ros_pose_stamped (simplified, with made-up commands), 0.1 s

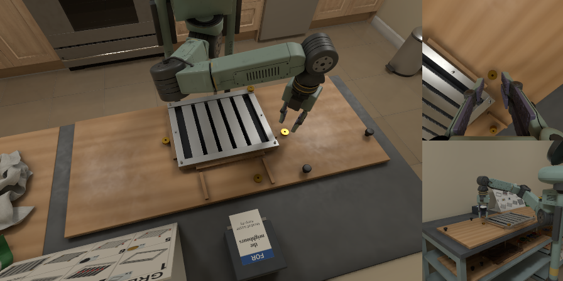R 638 176 968, -1 1 -100, 74 68 0, 34. Base. Camera 1026 -164 1556, -54 12 -84, 24 97 -1
pose: {position: {x: 0.6376, y: 0.1762, z: 0.9684}, orientation: {x: -0.403, y: -0.915, z: -0.002, w: 0.004}}
gripper: {position: 0.0342}
base: {forward: 0.0000, left: 0.0000, turn_left: 0.000}

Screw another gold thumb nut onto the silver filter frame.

pose: {position: {x: 0.6376, y: 0.1762, z: 0.9644}, orientation: {x: -0.403, y: -0.915, z: -0.002, w: 0.005}}
base: {forward: -0.0001, left: 0.0000, turn_left: 0.000}
